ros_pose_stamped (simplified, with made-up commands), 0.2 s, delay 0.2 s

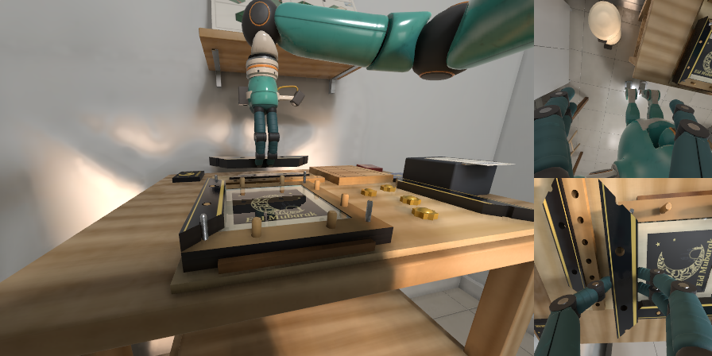R 527 -164 885, 1 0 -100, -98 18 -1, 29, tips 0 -22 144, 12 24 146, -12 24 146. L 359 192 1070, 0 0 -100, 0 -100 0, 126, tips 0 75 145, 12 -74 147, -12 -74 147. Base. Camera 178 -35 926, 91 -36 -22, -37 -93 0
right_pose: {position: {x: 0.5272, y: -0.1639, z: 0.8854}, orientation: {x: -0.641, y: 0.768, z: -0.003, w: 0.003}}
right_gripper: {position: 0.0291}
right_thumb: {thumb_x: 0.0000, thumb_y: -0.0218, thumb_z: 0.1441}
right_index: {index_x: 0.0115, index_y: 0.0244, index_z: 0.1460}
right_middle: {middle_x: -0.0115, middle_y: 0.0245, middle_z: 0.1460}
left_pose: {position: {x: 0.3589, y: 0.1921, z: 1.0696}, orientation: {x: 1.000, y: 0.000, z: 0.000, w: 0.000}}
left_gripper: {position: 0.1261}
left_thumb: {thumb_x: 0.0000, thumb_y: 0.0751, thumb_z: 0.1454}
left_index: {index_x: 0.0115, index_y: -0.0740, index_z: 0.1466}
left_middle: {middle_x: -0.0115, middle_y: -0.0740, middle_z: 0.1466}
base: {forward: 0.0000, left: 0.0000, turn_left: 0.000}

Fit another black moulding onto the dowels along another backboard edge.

right_pose: {position: {x: 0.5133, y: -0.1587, z: 0.8816}, orientation: {x: -0.643, y: 0.766, z: 0.001, w: 0.001}}
right_gripper: {position: 0.0143}
right_thumb: {thumb_x: 0.0000, thumb_y: 0.0119, thumb_z: 0.1253}
right_index: {index_x: 0.0115, index_y: -0.0057, index_z: 0.1340}
right_middle: {middle_x: -0.0115, middle_y: -0.0056, middle_z: 0.1340}
left_pose: {position: {x: 0.3594, y: 0.1919, z: 1.0697}, orientation: {x: 1.000, y: 0.000, z: 0.000, w: 0.000}}
base: {forward: 0.0002, left: 0.0000, turn_left: 0.000}
